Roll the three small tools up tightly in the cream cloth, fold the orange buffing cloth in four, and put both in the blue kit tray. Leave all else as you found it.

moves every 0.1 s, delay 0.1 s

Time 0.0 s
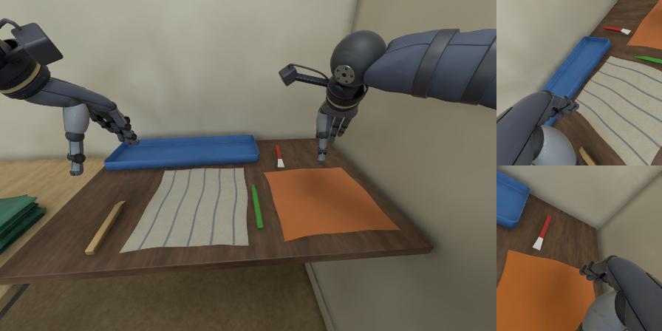C531 R544555360500600500529500596096t515488623i521606624m504606625r487607622l472604602e588511273 L436543332500600500471500404096t515512623i521394624m504394625r487393622l472396602e371534268 E517531

hold
R500499500 L500499500
R500495500e500495500 L500495500e500495500
R500490500e500490500 L500490500e500490500
R500486499e500486500 L500486499e500487500
R500483499e500483500 L501483499e500483500
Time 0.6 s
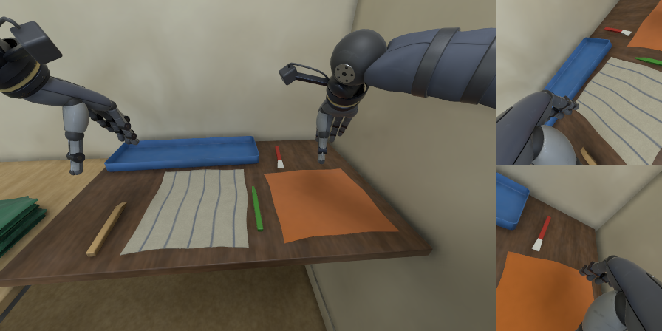C531 R544555360500600500529500596096t515488623i521606624m504606625r487607622l472604602e588511273 L436543332500600500471500404096t515512623i521394624m504394625r487393622l472396602e371534268 E517531

R500479500e500480500 L501479500e500479500
R500475500e499478500 L500475500e501475499
R500475500e499478500 L500474500e501475499
R500478500e500479500 L500478500e500478500
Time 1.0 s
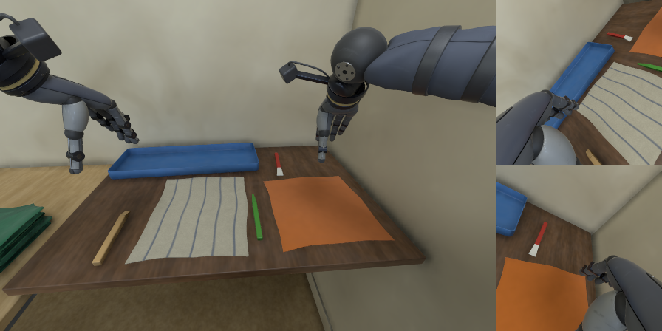C531 R544554360500600500529500596096t515488623i521606624m504606625r487607622l472604602e588509273 L436542332500600500471500404096t515512623i521394624m504394625r487393622l472396602e372532267 E517531

R500479500e500479500 L500479500e500479500
R500479500e500479500 L500479500e500479500
R500478500e500479500 L500479500e500479500
R501478499e500479500 L500479500e500479500
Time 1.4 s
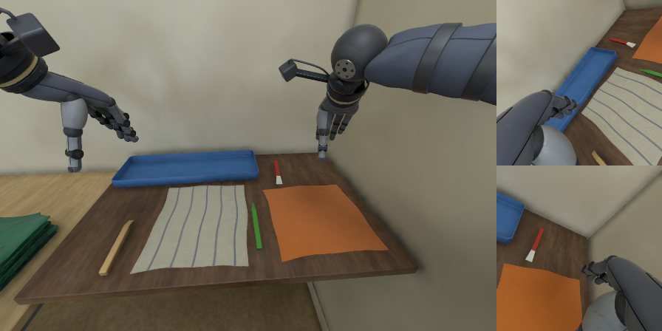C531 R544553360500600500528500596096t515488623i521606624m504606625r487607622l472604602e588511273 L436542332500600500471500404096t515512623i521394624m504394625r487393622l472396602e372532267 E517531

R501480499e500480500 L500480500e500480500
R500482500e500480500 L500481499e500481500
R500481500e500480500 L500480500e500480500
R500480500e500480500 L500480500e500481501
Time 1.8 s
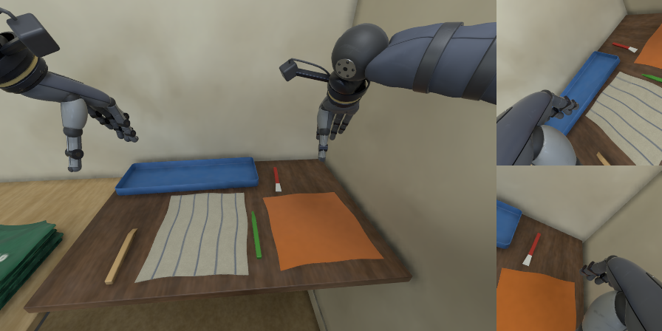C531 R544553360500600500529500596096t515488623i521606624m504606625r487607622l472604602e588510273 L436542332500600500471500404096t515512623i521394624m504394625r487393622l472396602e372532267 E517531

R500479500e500480500 L500479500e500480500
R500480500e500480500 L500480500e500480500
R500480500e500480500 L500480500e500480500
R500480500e500480500 L501480499e500480500
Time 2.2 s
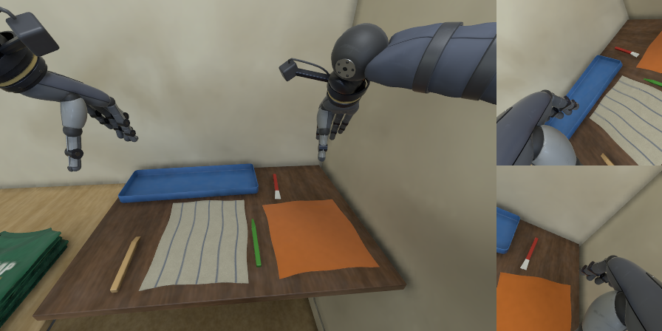C531 R544553360500600500528500596096t515488623i521606624m504606625r487607622l472604602e588510273 L436541332500600500471500404096t515512623i521394624m504394625r487393622l472396602e372532267 E517531

R500480500e500480500 L500480499e500480500
R500480499e500480500 L500480500e500480500
R500481499e501480500 L500481500e500481500
R501480500e500480500 L500480500e500480500
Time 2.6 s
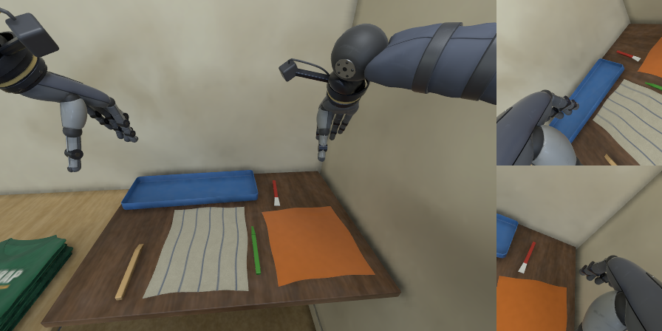C531 R544553360500600500528500596096t515488623i521606624m504606625r487607622l472604602e588510273 L436541332500600500471500404096t515512623i521394624m504394625r487393622l472396602e372532267 E517531

R501480500e500480500 L500480500e500480500
R500481500e500480500 L500481500e500481501
R500481500e500480500 L501480500e500481501
R500482500e500481500 L500482500e500482500
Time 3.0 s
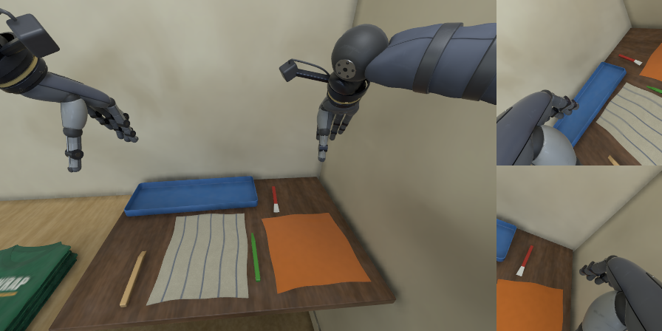C531 R544553360500600500529500596096t515488623i521606624m504606625r487607622l472604602e588510273 L436542332500600500471500404096t515512623i521394624m504394625r487393622l472396602e372533267 E517531

R500485500e501482501 L500485500e499485501
R500490500e501486501 L500490499e498490501
R500495500 L500495499e499495500
hold
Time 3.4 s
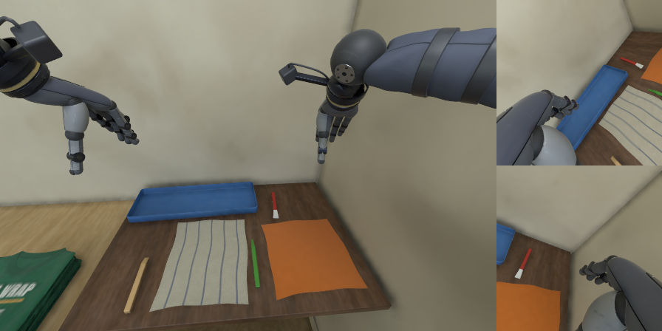C531 R544555360500600500529500596096t515488623i521606624m504606625r487607622l472604602e588511273 L436543332500600500472500404096t515512623i521394624m504394625r487393622l472396602e371534268 E517531

hold
B500500502
B500500508
B500500518
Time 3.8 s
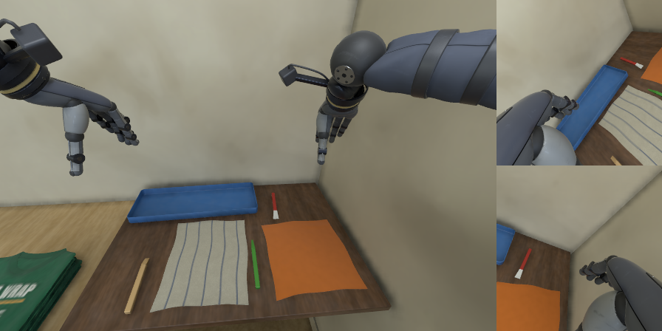C531 R544555360500600500529500596096t515488623i521606624m504606625r487607622l472604602e588511273 L436543332500600500471500404096t515512623i521394624m504394625r487393622l472396602e371534268 E517531

B500500528
R498499500 B500500536
L498500500 B500500544
R498500500 B500500551
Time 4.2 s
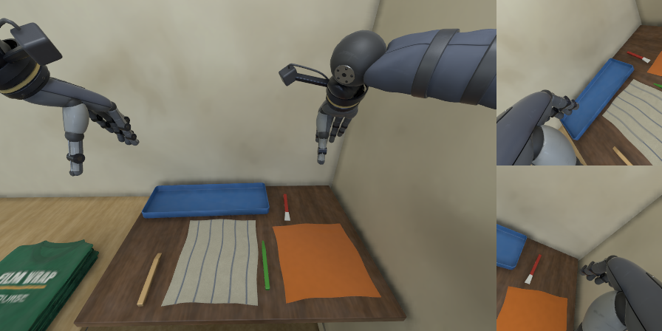C531 R544555360500600500529500596096t515488623i521606624m504606625r487607622l472604602e587511274 L436543332500600500471500404096t515512623i521394624m504394625r487393622l472396602e370534266 E516531

B500500558
B500500564
R499499499 L499500499 B500500569
B500500573
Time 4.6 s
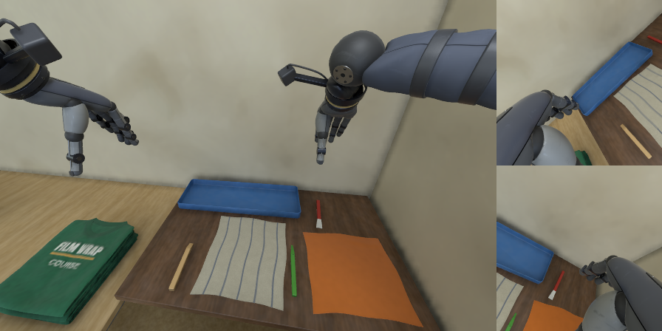C531 R544555360500600500528500596096t515488623i521606624m504606625r487607622l472604602e588511273 L436543332500600500471500404096t515512623i521394624m504394625r487393622l472396602e371534268 E517531

L499499499 B500500576
B500500578
B500500580
B500500580
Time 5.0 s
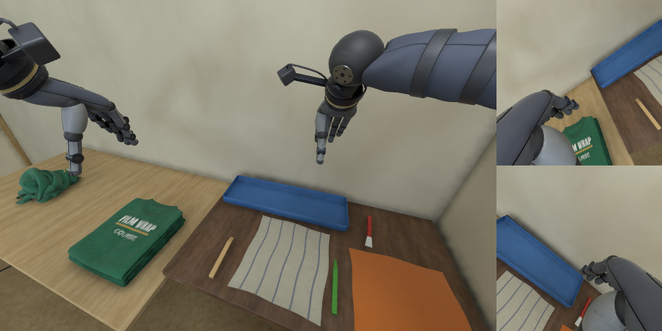C531 R543555360500600500528500596096t515488623i521606624m504606625r487607622l472604602e588511273 L436543332500600500471500404096t515512623i521394624m504394625r487393622l472396602e371534268 E517531

L500500499 B500500579
B500500577
B500500574
B500500570
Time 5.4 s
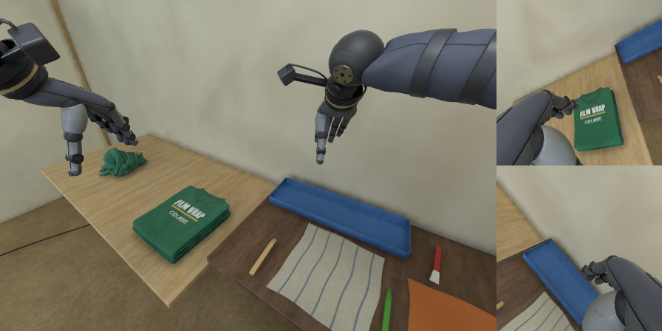C531 R543555360500600500528500596096t515488623i521606624m504606625r487607622l472604602e586511276 L435543332500600500471500404096t515512623i521394624m504394625r487393622l472396602e370535264 E517531

B500500564
B500500558
B500500552
L502499500 B500500545
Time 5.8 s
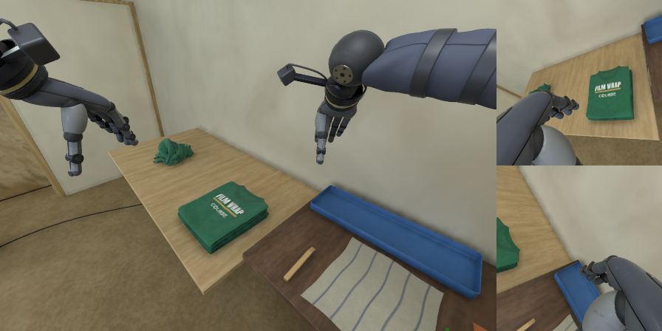C531 R543555360500600500529500596096t515488623i521606624m504606625r487607622l472604602e588511273 L435543332500600500471500404096t515512623i521394624m504394625r487393622l472396602e371535268 E517531

R502500500 B500500536
B500500527
L502500500 B500500519
B500500510
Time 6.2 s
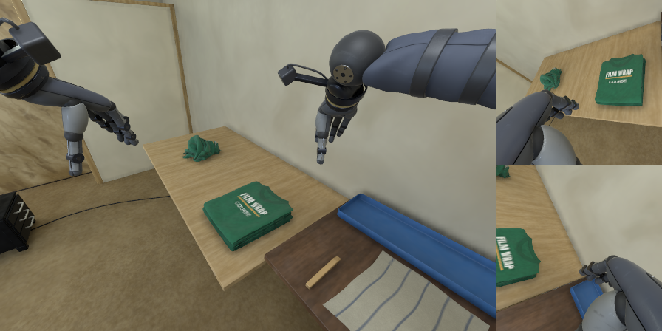C531 R544555360500600500528500596096t515488623i521606624m504606625r487607622l472604602e588511273 L436543332500600500471500404096t515512623i521394624m504394625r487393622l472396602e371534268 E517531

R502500499
hold
hold
hold
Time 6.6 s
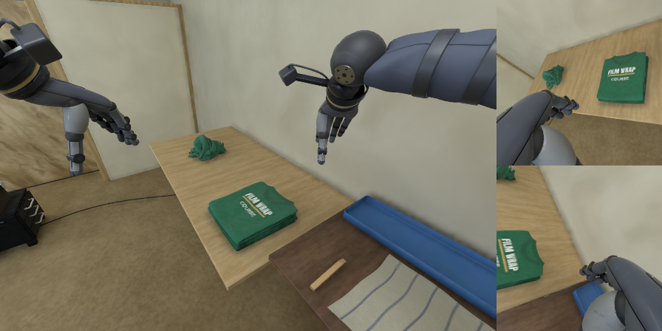C531 R544555360500600500529500596096t515488623i521606624m504606625r487607622l472604602e588511273 L436543332500600500471500404096t515512623i521394624m504394625r487393622l472396602e371534268 E517531

L500500500
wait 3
R499501500500500501500
R495503500499500504500
R489506500498500509500
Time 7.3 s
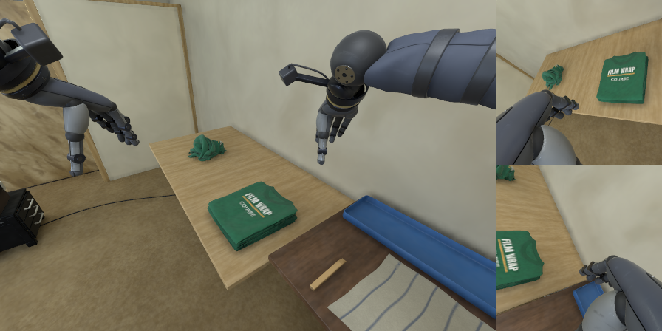C531 R544555360500600500529500596096t515488623i521606624m504606625r487607622l472604602e588511273 L436543332500600500471500404096t515512623i521394624m504394625r487393622l472396602e371534268 E517531

R483508500498500514500
R478508500497501519500
R473508500495502523500e506513506
R470506500494503528500e507516507
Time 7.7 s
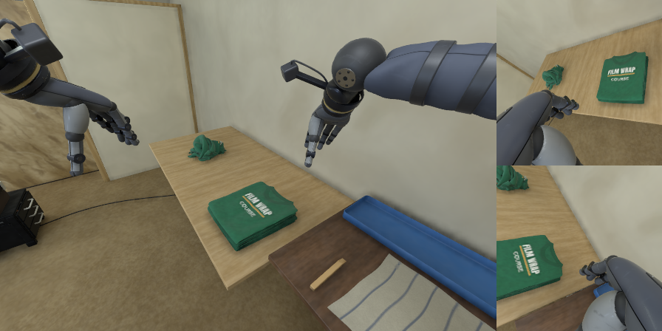C531 R536558360479598497528509596096t515488623i521606624m504606625r487607622l472604602e591515275 L436543332500600500471500404096t515512623i521394624m504394625r487393622l472396602e371534268 E517531

R466502500493504533500e510521508
R466497501491505537500e512525508
R468490502489507540500e512528508
R470483504486509544500e512533508
